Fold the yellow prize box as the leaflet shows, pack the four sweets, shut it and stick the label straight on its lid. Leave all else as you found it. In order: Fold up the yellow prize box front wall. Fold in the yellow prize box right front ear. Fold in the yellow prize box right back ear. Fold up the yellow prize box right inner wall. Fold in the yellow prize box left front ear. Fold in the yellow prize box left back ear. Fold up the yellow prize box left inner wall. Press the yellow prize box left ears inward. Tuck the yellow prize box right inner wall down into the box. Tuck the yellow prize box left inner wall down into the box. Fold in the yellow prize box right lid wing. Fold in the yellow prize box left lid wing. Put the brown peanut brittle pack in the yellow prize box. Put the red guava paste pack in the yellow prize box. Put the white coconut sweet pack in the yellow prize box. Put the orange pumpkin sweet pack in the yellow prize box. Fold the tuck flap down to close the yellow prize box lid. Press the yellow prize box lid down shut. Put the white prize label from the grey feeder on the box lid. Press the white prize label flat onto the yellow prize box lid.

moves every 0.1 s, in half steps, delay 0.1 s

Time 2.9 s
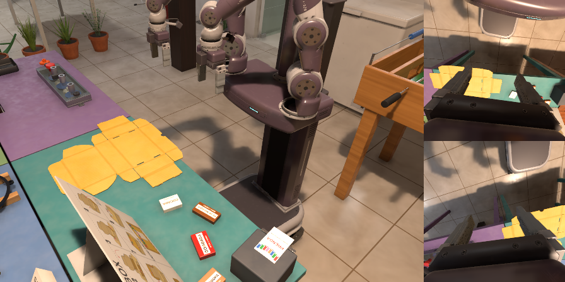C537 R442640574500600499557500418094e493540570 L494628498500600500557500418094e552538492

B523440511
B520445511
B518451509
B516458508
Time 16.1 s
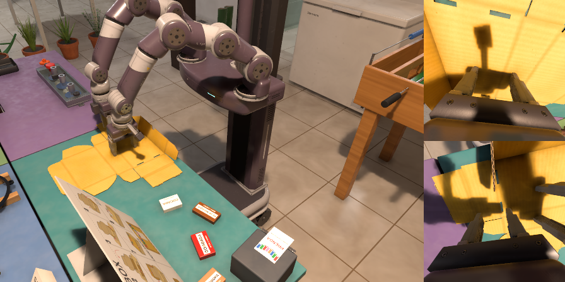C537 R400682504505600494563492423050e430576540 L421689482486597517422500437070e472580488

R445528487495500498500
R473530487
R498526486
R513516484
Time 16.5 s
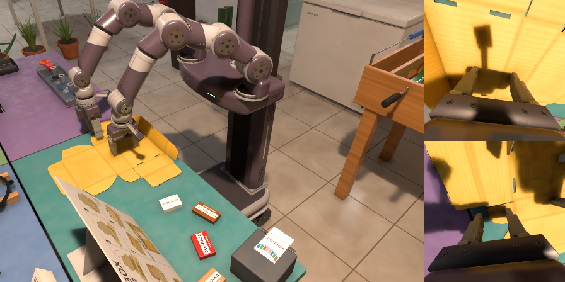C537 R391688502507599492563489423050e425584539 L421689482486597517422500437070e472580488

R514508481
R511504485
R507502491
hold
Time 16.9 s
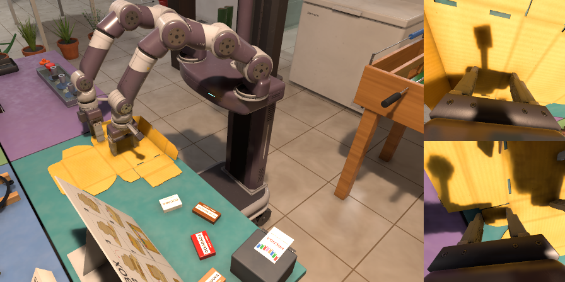C537 R393688499506600493563491423051e426584538 L421689482486597517422500437070e472580488

hold
R504496494
R506490493
R505484491
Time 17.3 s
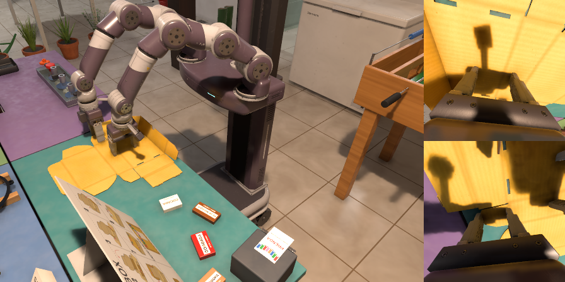C537 R393687499506600493563490423051e427584538 L421689482486598517422500437070e472580488

R507482491
R508478488
R510474487
R512472482
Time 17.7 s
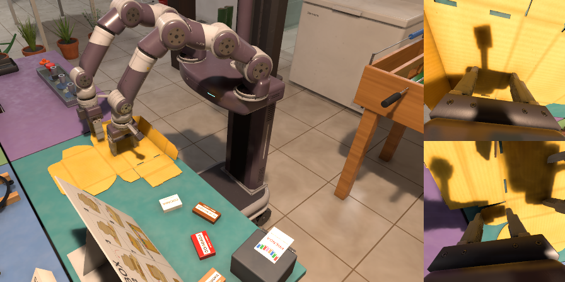C537 R394683499506600493563491423051e428581538 L421689482486598517422500437070e472580488

R513472484
R493476505501500502500
R472486533506500504460
R457500549509500505460
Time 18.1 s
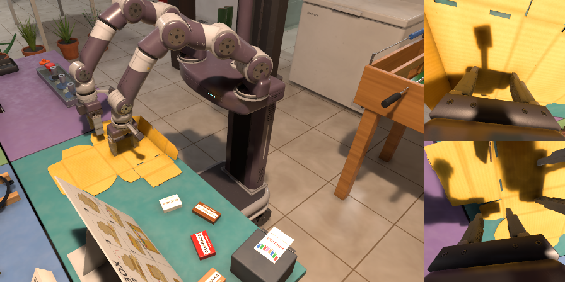C537 R392678500504600495563493423048e429578540 L421689482486597517422500437070e472580488

R459518549509500507460
R474540532507500506483
R492550512504500505500
R504536494503500503500
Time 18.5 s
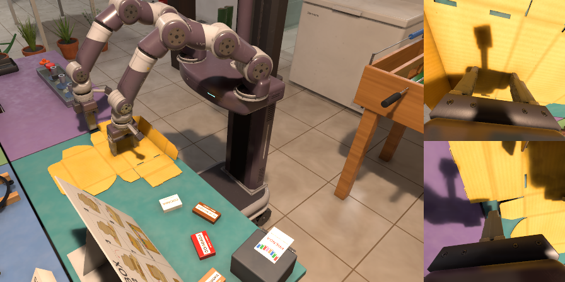C537 R387686507500600500563500422000e425582541 L421689482486597517422500437070e472580488

R510512483
R512488482
R509472486
R514464481497500499500
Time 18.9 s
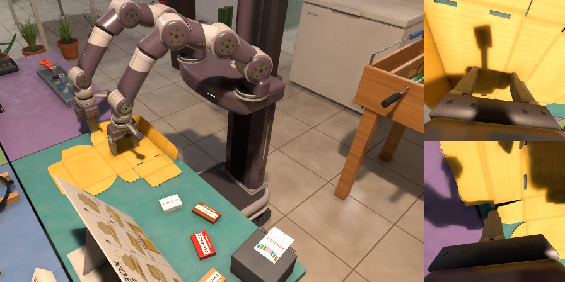C537 R388684505500600501563501422000e427582539 L421689482486598517422500437070e472580488

R518462475497500497500
R526462468497500497500
R530468462494500496525
R528482463
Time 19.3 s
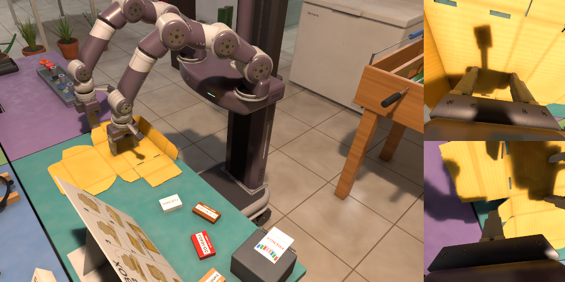C537 R393676499501600498563498423000e430577538 L421689482486597517422500437070e472580488

R522496470497500497540
R518512475496502495525
R517524478494502496500
R517534478495500498500
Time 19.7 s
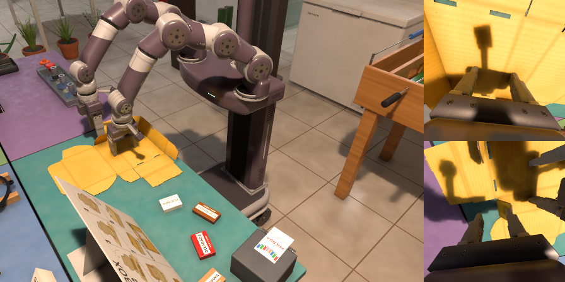C537 R397678494504600495562494422050e432579536 L421689482486597517422500437070e472580488

R519538477497498497500
R516536481
R507528491
R487508516
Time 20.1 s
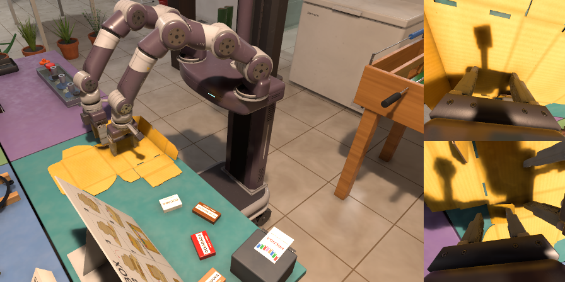C537 R400686490505600494563492423050e432584533 L421689482486597517422500437070e472580488

R470490544
R461480565497500499500
R464482577
R473486584
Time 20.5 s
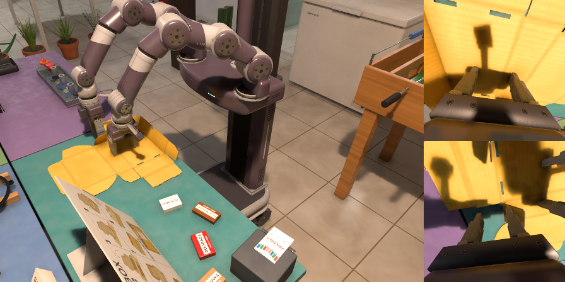C537 R393682502506600492563490423050e428579541 L421689482486597517422500437070e472580488

R486490590
R504498591
R517508586
R527520567501500497500
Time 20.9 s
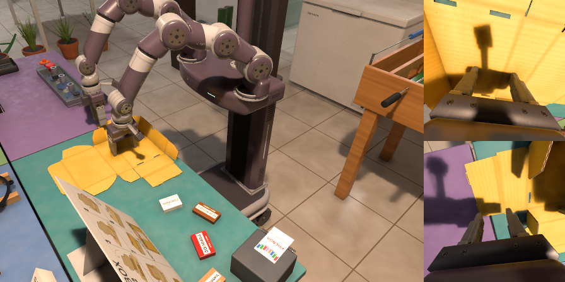C537 R393682521505600492563490423050e426572550 L421689482486597517422500437070e472580488

R528528547e490494513 Le493518499
R521530520
R516528498
R514518486500500500500
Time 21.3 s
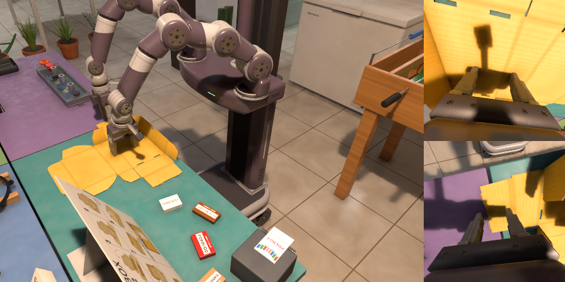C537 R398688526507599492563490423050e424573551 L421689482486597517422500437070e472581488

R513506484
R508502488
R503500492
hold
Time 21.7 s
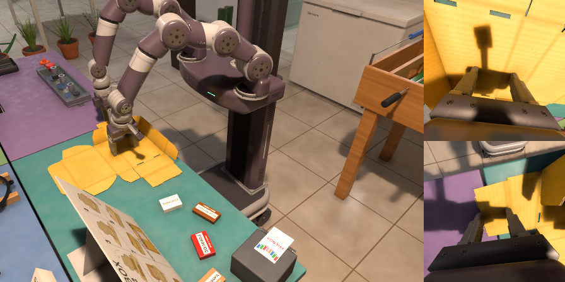C537 R399689525506600493563490423051e425573550 L421689482486598517422500437070e472581488

hold
R502496495
R501492493
R503484492
R504478490
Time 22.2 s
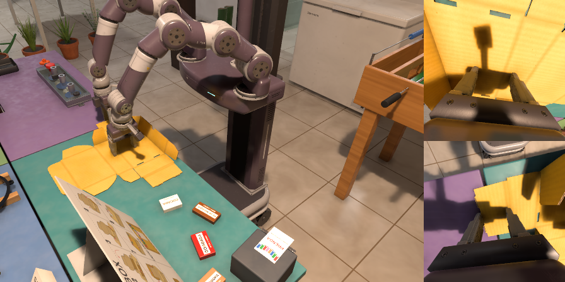C537 R399687525506600493563491423051e426572550 L421689482486598517422500437070e472581488

R509470484
R514464477
R522460468
R523464465
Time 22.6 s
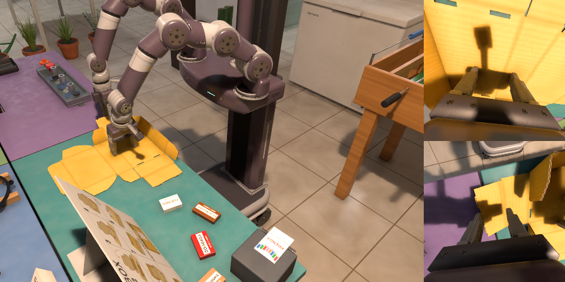C537 R401679523506600493563491422052e430567550 L421689482486598517422500437070e472581488

R504486490
R481514518
R471538531
R475548529
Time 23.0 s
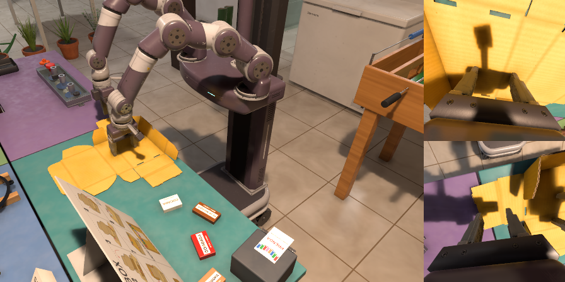C537 R398682525507599492563490423050e428568552 L421689482486597517422500437070e472581488

R487544516
R500534500
R510516487
R512500482
